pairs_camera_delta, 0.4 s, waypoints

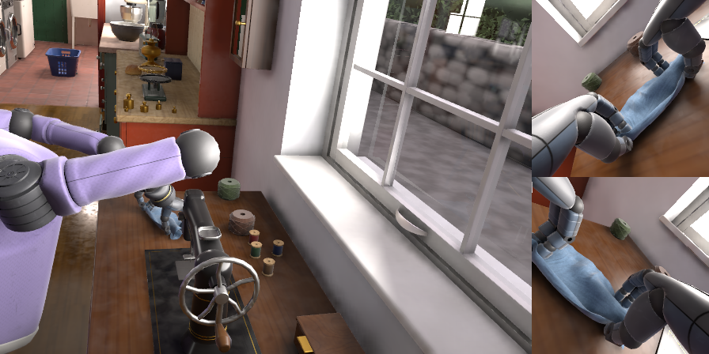R -245 140 1307, -12 92 38, 76 -16 63, 36, tips 17 16 105, 26 67 106, 7 67 106. L -343 83 1395, -11 92 38, -88 9 -47, 0, tips 17 -28 105, 26 -41 106, 7 -41 106. Camera 664, 12 -92 -38

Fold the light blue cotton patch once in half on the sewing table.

R: position x=-3 y=-17 z=-12 rotation rx=-0.1 ry=-0.2 rz=-0.1 grip=-12 thumb thumb_x=+0 thumb_y=+8 thumb_z=-1 index index_x=+0 index_y=-7 index_z=-1 middle middle_x=+0 middle_y=-5 middle_z=+0 | L: position x=-1 y=+0 z=+0 grip=+1 thumb thumb_x=+0 thumb_y=-1 thumb_z=+0 index index_x=+0 index_y=+0 index_z=+0 middle middle_x=+0 middle_y=+0 middle_z=+0
